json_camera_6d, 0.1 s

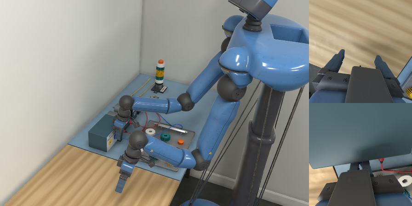R -190 176 1827, -23 80 56, 37 -46 81, 14. L -136 334 1451, -31 84 43, 18 -40 90, 94. Base. Camera 2012, 7 -85 -52
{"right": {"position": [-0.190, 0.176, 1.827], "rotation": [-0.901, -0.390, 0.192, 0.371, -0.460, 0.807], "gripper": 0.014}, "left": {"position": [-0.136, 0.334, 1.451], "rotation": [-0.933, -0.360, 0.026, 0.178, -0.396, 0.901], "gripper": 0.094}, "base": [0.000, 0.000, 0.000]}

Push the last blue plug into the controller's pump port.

{"right": {"position": [-0.190, 0.175, 1.827], "rotation": [-0.901, -0.388, 0.193, 0.371, -0.460, 0.807], "gripper": 0.038}, "left": {"position": [-0.136, 0.334, 1.452], "rotation": [-0.932, -0.360, 0.026, 0.178, -0.396, 0.901], "gripper": 0.094}, "base": [0.000, 0.000, 0.000]}
